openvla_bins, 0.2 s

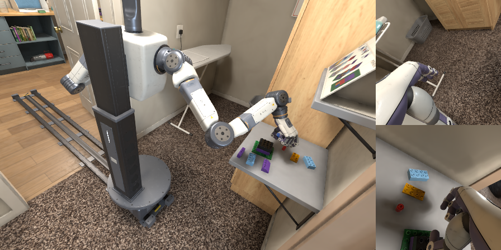R 444 88 839, -10 79 61, 62 53 -58, 27, tips 16 17 107, 16 76 108, 6 43 75, -10 40 66, -22 39 60. L -389 -283 1335, -10 79 60, -95 12 -30, 96, tips 15 12 123, 21 -106 124, 4 -106 125, -13 -107 122, -28 -104 102. Camera 610, 10 -79 -60

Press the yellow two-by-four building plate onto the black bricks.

144 134 129 125 149 143 69 128 129 128 128 128 128 128 128 128 128 128 128 128 128 128 128 128 128 128 128 128 255 128 128 128 128 128 128 128 128 128 128 128 128 128 128 128
